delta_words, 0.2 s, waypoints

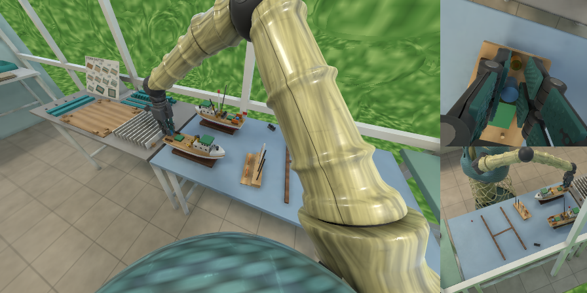R -272 483 604, -1 100 1, 42 0 91, 18. Base. Camera 1407, 0 71 71, 100 0 0

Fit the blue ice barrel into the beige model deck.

R right 3 down 3 near 1 ccw 1 close 17 B500500500
